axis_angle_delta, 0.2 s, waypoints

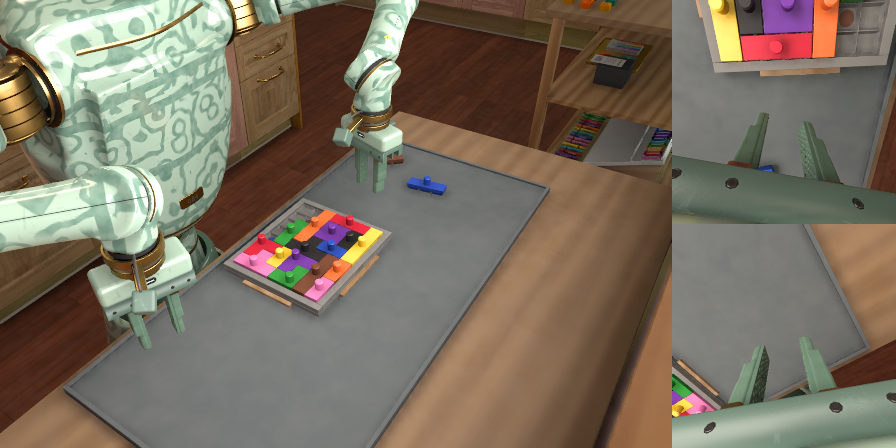R 434 -302 917, 0 0 -100, -35 -94 0, 34. L 448 182 879, -1 0 -100, -97 26 1, 33. Base. Camera 929 -578 1491, -47 63 -62, 82 57 -3

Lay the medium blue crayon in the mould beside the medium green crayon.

right position: 0.0 0.0 0.0; rotation: -0.76 0.62 -0.19 0.1
left position: 2.2 4.7 -0.1; rotation: 0.33 -0.60 0.72 0.7
base: 0.0 0.0 0.0
